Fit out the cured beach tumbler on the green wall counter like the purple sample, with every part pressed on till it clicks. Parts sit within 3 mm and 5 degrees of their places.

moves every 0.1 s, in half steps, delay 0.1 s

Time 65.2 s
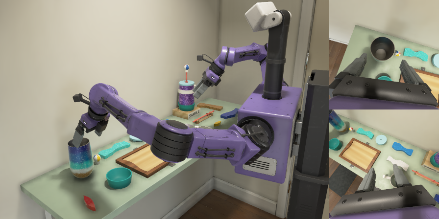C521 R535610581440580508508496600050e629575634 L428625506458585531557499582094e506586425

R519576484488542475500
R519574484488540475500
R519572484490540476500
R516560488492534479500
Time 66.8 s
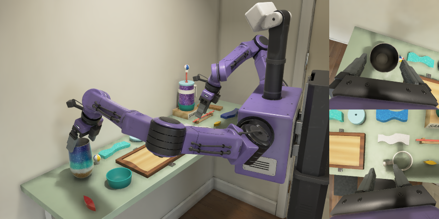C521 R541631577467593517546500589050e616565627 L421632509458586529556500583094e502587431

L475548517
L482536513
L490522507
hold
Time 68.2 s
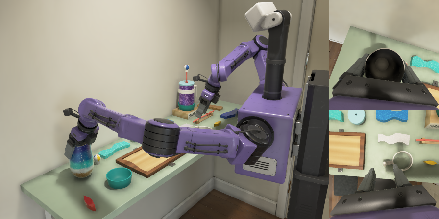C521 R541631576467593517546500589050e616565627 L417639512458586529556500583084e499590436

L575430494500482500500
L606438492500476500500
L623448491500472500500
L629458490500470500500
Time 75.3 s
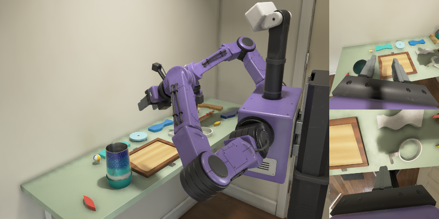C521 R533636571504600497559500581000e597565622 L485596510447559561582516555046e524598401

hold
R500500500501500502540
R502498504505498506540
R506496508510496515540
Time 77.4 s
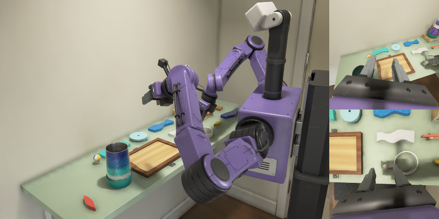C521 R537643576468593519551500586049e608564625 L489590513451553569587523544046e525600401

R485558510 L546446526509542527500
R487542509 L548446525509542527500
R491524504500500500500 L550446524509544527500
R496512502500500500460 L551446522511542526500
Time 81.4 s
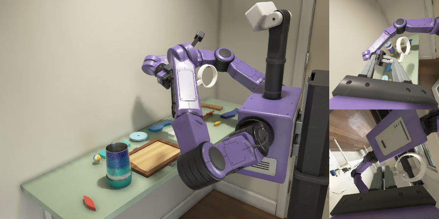C521 R524588550568522430573470561010e569575607 L521558525510524597568569476046e522593404

R481434476472516458500
R480434477474516457500
R480436477474514457500
R480438477475514459500
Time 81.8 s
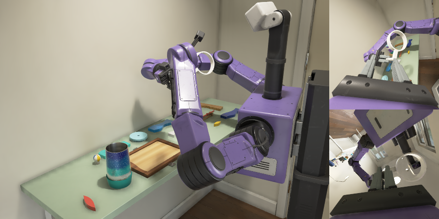C521 R521578546563496423571462560010e568579608 L521558525510524597568569476046e522593404

R482446482476512465500
R485458487481510471500
R489474492488508481500
hold
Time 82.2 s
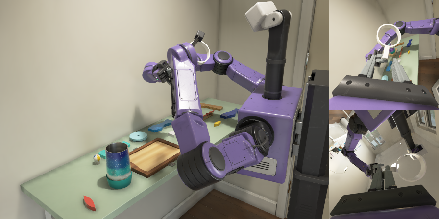C521 R519570543556475421567456561010e568579609 L521558525510524597568569476046e522593404

hold
R500498500
hold
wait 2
L500504522
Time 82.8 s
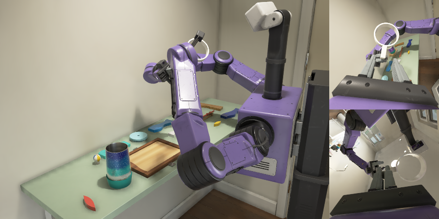C521 R518569543554472420566455560010e569579610 L521558525510524597568569476046e522593404

L501508542499502498500
L502512564
L505516569
L505514560
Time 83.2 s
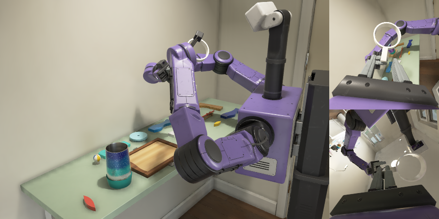C521 R518569543554472420566455560010e569579610 L521559532511525596568569475046e521590406

L504512545
L504506527
hold
hold
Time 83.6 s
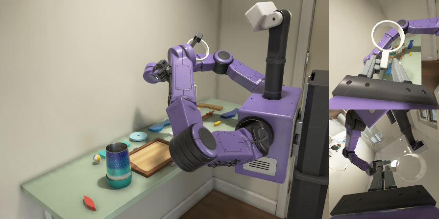C521 R518569543554472420566455560010e569579610 L521561539511525596568569475046e518585410

hold
L500500500
L500500500501500502460
L500500500500500500460
L500500500500500500462
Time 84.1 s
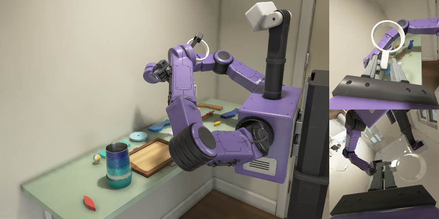C521 R518569543554472420566455560010e569579610 L522561539511524596568569475022e518584411

hold
R502500499500500500540
hold
hold
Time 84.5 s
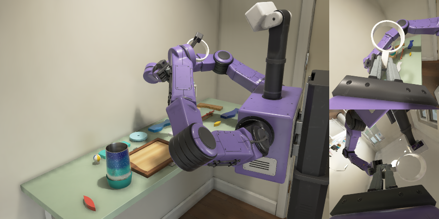C521 R518569543554472420566455560028e569579610 L522561539511524596568569475018e518584411

hold
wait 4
R492504511
R479510530
R468522556503500501500
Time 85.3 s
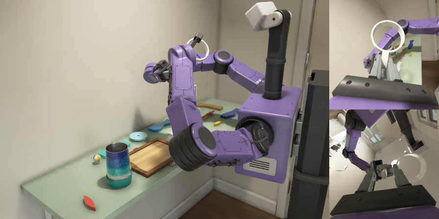C521 R518569543554472420566455560050e569579610 L522561539511524596568569475018e518584411

R462532581505502502500
R476544592516506505500 L494506496499498498500
R504552594529510508500e529502537 L484518486495492494500
R533558589538514510500e561470550 L469532469489484487500
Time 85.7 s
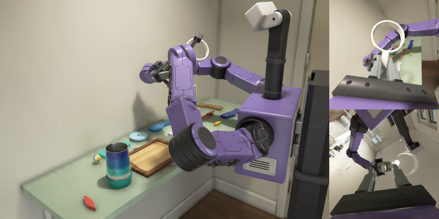C521 R513573553553475419567454558050e567586612 L521561539511524596568569475018e518585411

R551558584544516512500 L455548453483474479500
R559560583546518513484 L445558442480470474500
R559560583548518512500 L437566440478466473500
R558562585548518512500 L433570437477466471500
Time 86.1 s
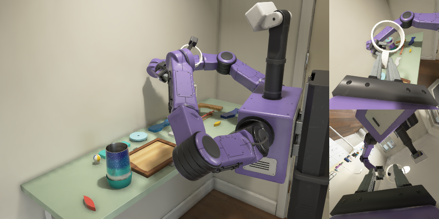C521 R519582567547496412574447541048e577581620 L515568533503530595577560478018e520589407

R558562585548516512500 L435572436477464471500
R557562588548516512500 L434572434477464471500
R557562588550516511500 L436570433475464472500
R556564591550516511500 L435570432475464472500
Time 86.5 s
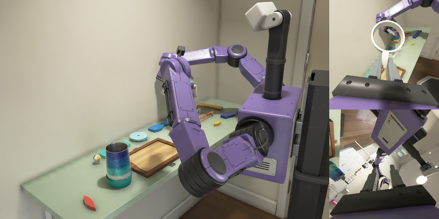C521 R528592580537522410581444519034e591574626 L505579523491542590588546488018e523597402

R557564592548516512500e588472515 L435570432474464470500
R556566595548518512500e587480513 L435572432476464469500
R554566596549518514500e588486512 L435572432477464471500
R555566598550518511500e588498515 L438572433477464471500
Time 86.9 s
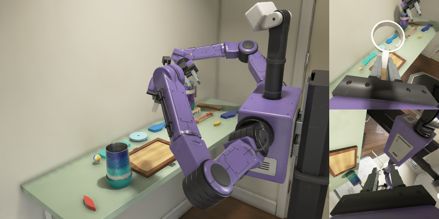C521 R537602594527547416585447497034e605570629 L495590513482555582595530500018e526603400

R553566599550516511500 L438570433475464472500
R554566600550516511500 L440570432474464470500
R553568603548516512500 L439570430474464470500
R552568606548516512500 L439570430475464472500
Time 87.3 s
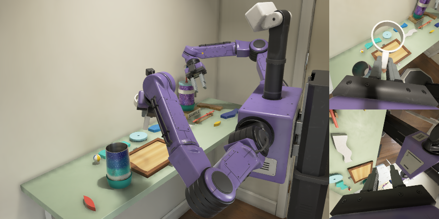C521 R545613610515569429586456475034e619570631 L485601502478568570597516516018e527607399

R552568606548516512500e587554522 L441568431477466471500
R550568607548516512500e586584529 L447562437479468475500
R550568607550518511500e581612533 L455552449482474478500
R550568609550518511500e577630529 L468538462486480485500
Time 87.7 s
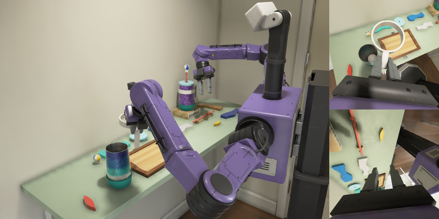C521 R554623626504586448586470458034e633578634 L475612492477579557594504533018e527609398

R550568611550520511500e566638521
R551568613548520512500e563636509
R553566612548520512500
R549558603545518509500
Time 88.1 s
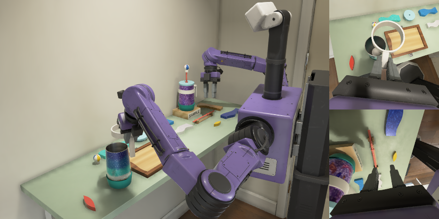C521 R562634643495596472582488444034e644598638 L471616487478584550591500540018e527609399

R543548586538514508500e542580486
R530532561527510505500
R520518535517506503500
R509508518
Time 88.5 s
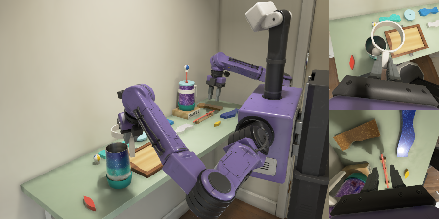C521 R568643657488599494577505437034e651613636 L471617487478584550591500541018e527608399

hold
hold
hold
hold
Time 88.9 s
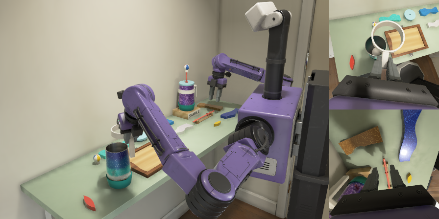C521 R570644660488599498576508436034e652614636 L471617487478584550591500541018e527608399

L487512487
L476524474
L466536463
L465540461
L472538471
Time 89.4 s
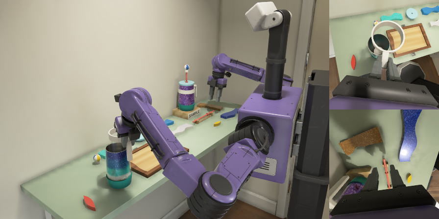C521 R570644660488599498576508436034e652614636 L469619484478584550591500541018e528610398

L484534481
L491532491
L496532497
L499536498
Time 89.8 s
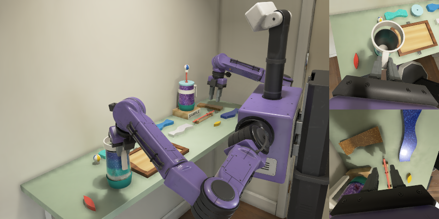C521 R570644660488599498576508436034e652614636 L465625480478584550591500541018e530613397

L500538500
L500542500
L500542500
L500542500
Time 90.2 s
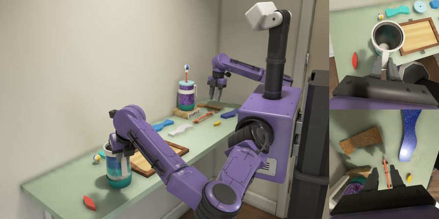C521 R570644660488599498576508436034e652614636 L465631480478584550591500541018e531615396

L502538499
L502526499
L502514499500502500540
L500504500500502500540
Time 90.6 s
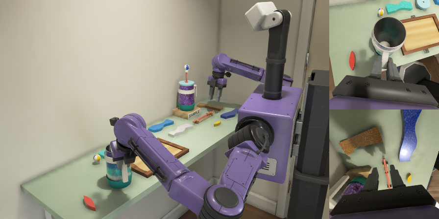C521 R570644660488599498576508436034e652614636 L465637480478584550591500541018e533618396

L500502500500500500540
L500500500500500500532
hold
hold
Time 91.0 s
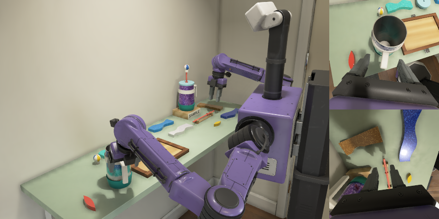C521 R570644660488599498576508436034e652614636 L465638480478584550592500540086e533618396

hold
hold
L500496500
L498480501
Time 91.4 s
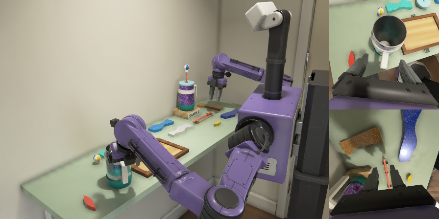C521 R570644660488599498576508436034e652614636 L465638480478584550592500540086e533618396

L498462505
L490452521
L484452539
L475466557
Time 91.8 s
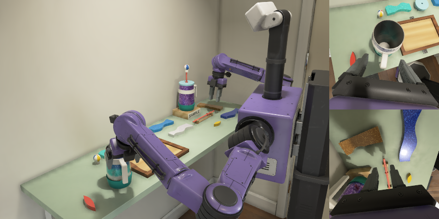C521 R570644660488599498576508436034e652614636 L464634481478584550592500540086e531616396

R500500500 L470480571
L466490575
L467498574
L475510557
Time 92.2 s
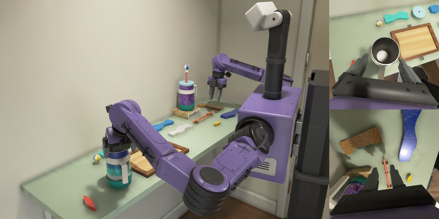C521 R570644660488599498576508436034e652614636 L460629491479584550592500540086e523605401

L483520537
L492528520
L496530506
L499532503
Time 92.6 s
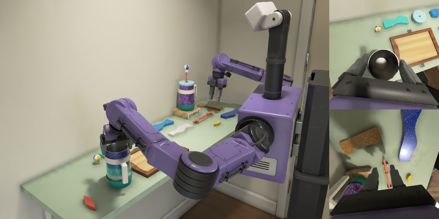C521 R570644660488599498576508436034e652614636 L457631498479584550592500540086e519600405

L500532500
L500534500
hold
hold
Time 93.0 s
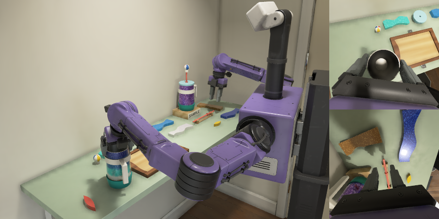C521 R570644660487599498576508436034e652614636 L457632498477583551592501540086e519600405

hold
L497516499
L497504499
L498502501
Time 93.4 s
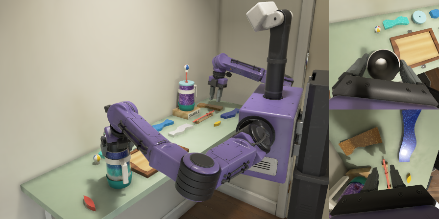C521 R570644660487599497576508436034e652615636 L457632498477583551592500540085e519601405

L498500501497500499508
hold
hold
hold
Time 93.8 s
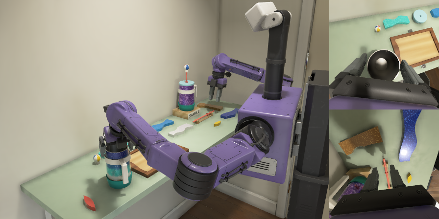C521 R570644660488599498576508436034e652615636 L457633499478584550592500540094e519600405

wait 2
L501498497
L505480488
L510458479
L517432471
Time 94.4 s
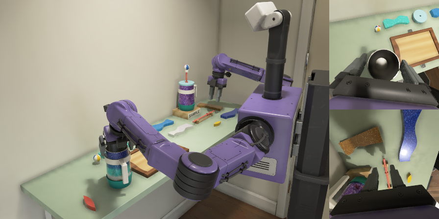C521 R570644660488599498576508436034e652614636 L457631498478584550592500540094e519600405

L522420478
L524436522500498500500
L524464571499496498500
L523492614497494499500
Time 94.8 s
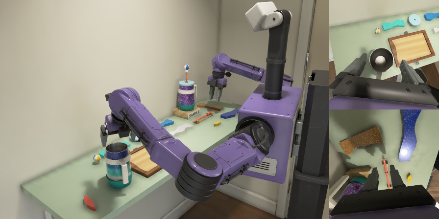C521 R570643659488599498576508436034e652614636 L460620496477584550591500541094e520600404

L521508632497494499500
L519516638500494500500
L519522638500494500500e446446589
L519530638501494502500
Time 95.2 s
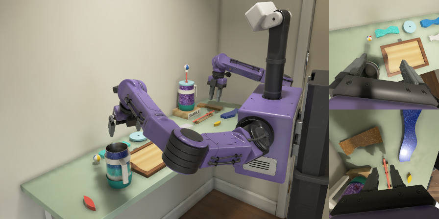C521 R570644660488599498576508436034e652614636 L463621516476585548590501544094e513588414

L521536637
L521544637503496501500
L520548635502496499500
L520556631502496499500
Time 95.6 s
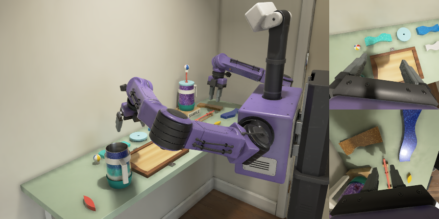C521 R570644660488599498576508436034e652615636 L466627538475585546589501546094e505581429

L519562629502496499500
L518566627503496501500
L517568625503496501500
L516568624502496499500
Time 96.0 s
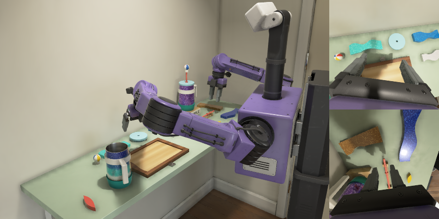C521 R570644660488599498576508436034e652615636 L469636558474585546587500548094e500579448

L516566617500496500500
L514558600
L512546579
L507528550503498501500
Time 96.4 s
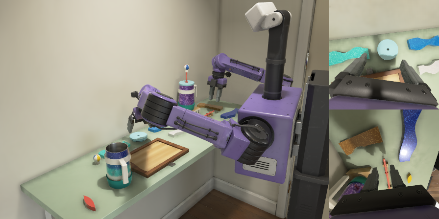C521 R570644660488599498576508436034e652615636 L472646575474585545587500550094e498582467

L503514525
hold
hold
hold
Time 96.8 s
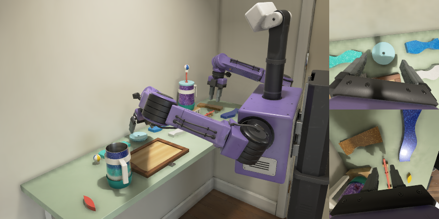C521 R570644660488599498576508436034e652615636 L473649580473585546586500551094e498584473

L493516508
L488532517
L483546524
L480552528
L483552529
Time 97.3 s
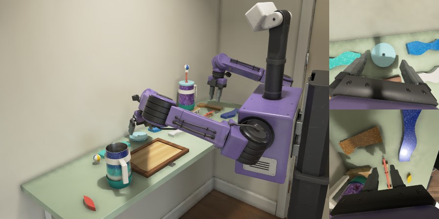C521 R570644660488599498576508436034e652615636 L471652582473585546586500551094e497586476

L484548526
L488540521
L490532516
hold
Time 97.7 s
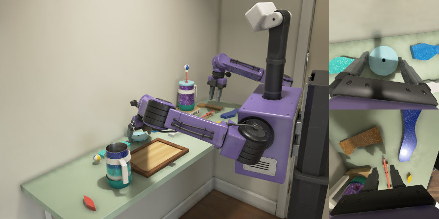C521 R570644660488599498576508436034e652615636 L469660586473585545586500551094e497592481

hold
L498502501
hold
L500500500500500500460
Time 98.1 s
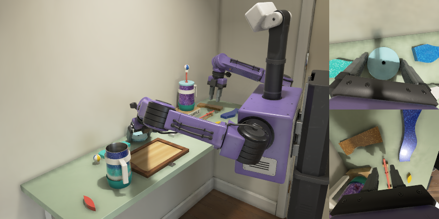C521 R570644660488599498576508436034e652615636 L468662587473585546586500551094e497593483

L500500500500500500460
L500500500500500500460
L500500500500500500490
L500496500500500500490
L501474493500498500490
L500448482500494500500
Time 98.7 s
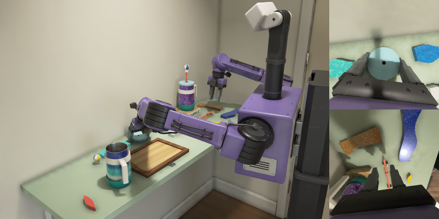C521 R570644660488599498576508436034e652615636 L468663587473585546586500551085e497593483

L499428449500482500500
L498420414500470500500
L497424381500460500500
L497426363500454500500
